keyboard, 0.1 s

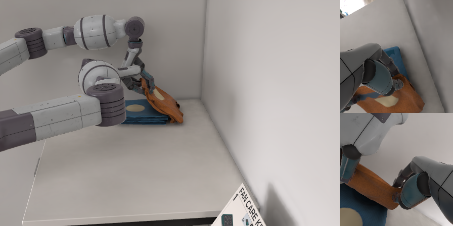R -84 634 1744, 60 79 13, 77 -61 17, 2, tips 20 51 151, 31 73 154, 6 73 154. L -108 634 1886, 56 80 21, 75 -60 28, 2, tips 26 -48 152, 30 -72 154, 6 -69 153. Base. Camera 775, 1 39 92, 100 -3 0

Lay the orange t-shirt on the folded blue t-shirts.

R> a6 f6 s1 x2 L> a7 f5 s1 x2
